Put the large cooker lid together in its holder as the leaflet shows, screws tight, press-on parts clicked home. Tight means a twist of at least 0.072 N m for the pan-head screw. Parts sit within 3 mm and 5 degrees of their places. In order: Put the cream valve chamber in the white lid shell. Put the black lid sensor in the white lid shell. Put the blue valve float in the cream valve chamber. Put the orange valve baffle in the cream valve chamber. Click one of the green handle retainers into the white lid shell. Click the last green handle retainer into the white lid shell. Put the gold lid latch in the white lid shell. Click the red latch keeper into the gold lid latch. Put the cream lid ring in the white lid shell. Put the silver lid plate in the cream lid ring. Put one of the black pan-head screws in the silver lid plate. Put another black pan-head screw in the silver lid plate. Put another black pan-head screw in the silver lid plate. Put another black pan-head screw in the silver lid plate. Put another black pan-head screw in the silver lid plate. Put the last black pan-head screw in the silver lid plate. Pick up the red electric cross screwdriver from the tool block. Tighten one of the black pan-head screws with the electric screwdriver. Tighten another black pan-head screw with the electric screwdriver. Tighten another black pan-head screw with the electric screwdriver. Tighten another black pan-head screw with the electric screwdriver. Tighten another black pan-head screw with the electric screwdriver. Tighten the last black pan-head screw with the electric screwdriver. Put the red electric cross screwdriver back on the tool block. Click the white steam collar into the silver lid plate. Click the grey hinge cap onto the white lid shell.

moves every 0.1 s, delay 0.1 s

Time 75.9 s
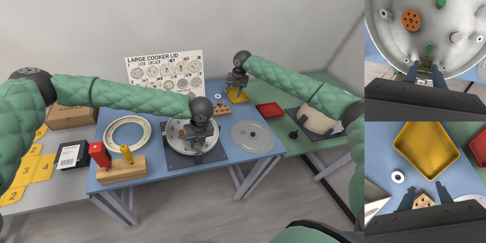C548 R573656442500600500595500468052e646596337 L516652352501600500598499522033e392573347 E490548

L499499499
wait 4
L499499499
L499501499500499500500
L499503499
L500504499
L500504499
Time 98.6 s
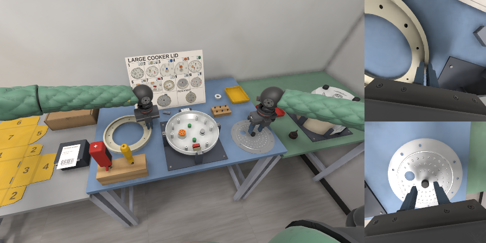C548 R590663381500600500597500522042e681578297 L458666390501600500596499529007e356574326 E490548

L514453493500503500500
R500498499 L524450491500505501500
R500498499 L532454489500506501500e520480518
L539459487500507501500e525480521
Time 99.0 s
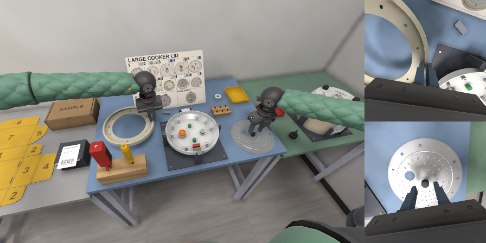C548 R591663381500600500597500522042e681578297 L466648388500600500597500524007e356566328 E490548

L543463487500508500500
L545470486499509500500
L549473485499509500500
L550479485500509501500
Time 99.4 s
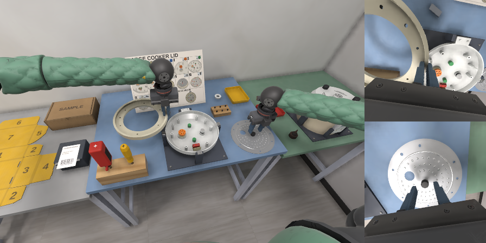C548 R590663381500600500598500522042e681578297 L485634383500600500599500512007e366558336 E490548

L552482484500510501500
L552487484500510501500
L554490484500509500500
L555496484500508500500e554500521
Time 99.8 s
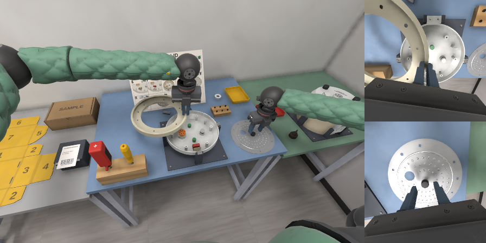C548 R590663381500600500597500522042e681578297 L507628377499600500600501498007e383556345 E490548

L554501484500508500500e553504518
L553507485500508501500e554509516
L550513485501507500500e553513513
L539523488501505500500
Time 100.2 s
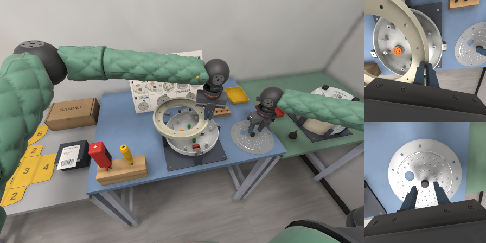C548 R590663381500600500597500522042e680578297 L530630371498600499599501487007e404556353 E490548

L526524492
L511520496500501500500
L502512497
L498503499
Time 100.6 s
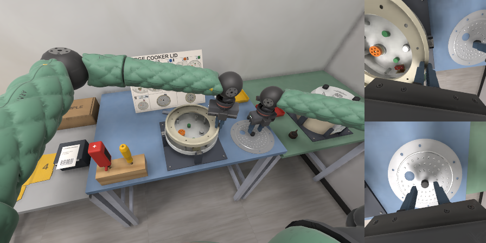C548 R589663381500600500598500522042e679578297 L539640368499600500599501483007e415563355 E490548

hold
hold
hold
L500498499500500501500
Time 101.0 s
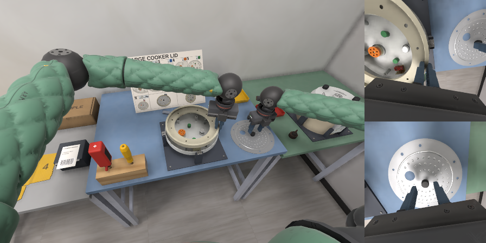C548 R590663381500600500597500522042e680578297 L539640368499600500599501483007e416563355 E490548

hold
hold
hold
L498499499
hold
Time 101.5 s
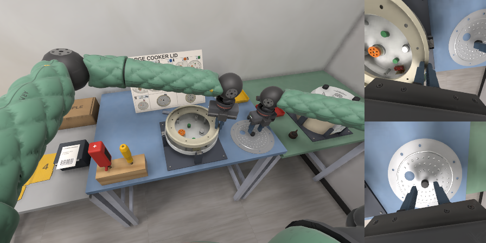C548 R589663381500600500597500522042e680578297 L539640368499600500599501483007e416563355 E490548

L498500499
L499502499
L499504499
L499504499
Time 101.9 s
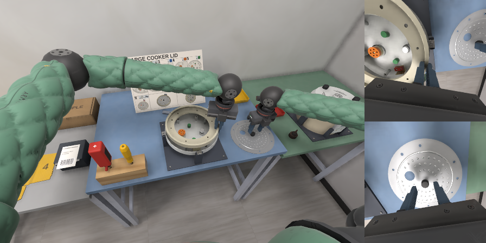C548 R590663381500600500597500522042e680578297 L539641368499600500599501483007e416564355 E490548

L499504498
L499504498
L499504498
L499503499
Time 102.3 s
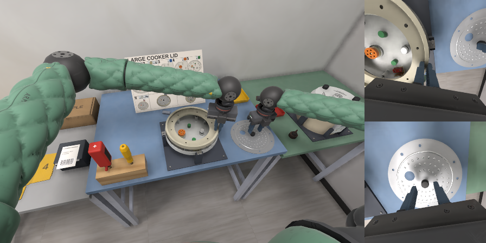C548 R590663381500600500597500522042e680578297 L539644368499600500599501483007e416565355 E490548

L499504499
L499504499
L499504499
L499503499
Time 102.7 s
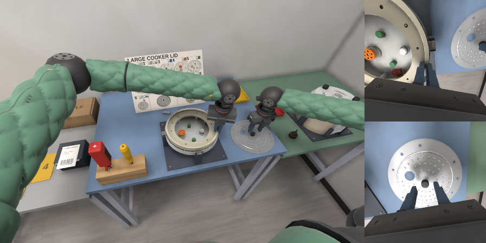C548 R590663381500600500597500522042e680578297 L539646368499600499599501483007e416567355 E490548

L499503498
L499503498
L499504499
L499504499
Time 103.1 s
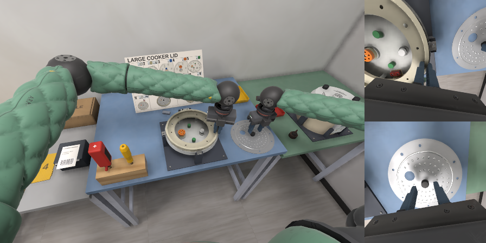C548 R590663381500600500597500522042e680578297 L539649368499600500599501483007e416568355 E490548

L499498499
hold
L499498499
hold
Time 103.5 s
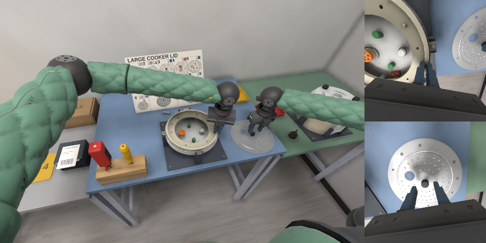C548 R590663381500600500597500522042e680578297 L539649368499600500599501483007e417568355 E490548

hold
hold
L499498498500500500515
hold
hold
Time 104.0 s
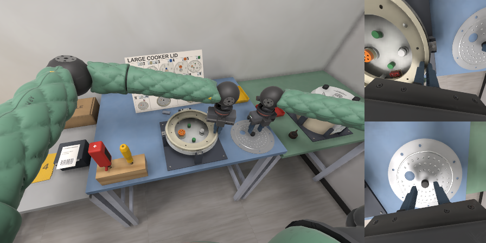C548 R589663381500600500597500522042e680578297 L539649368499600500599501483007e416568355 E490548

hold
R499500499 L499498499
R499506499 L499491499
R499512498 L497482498500499500500
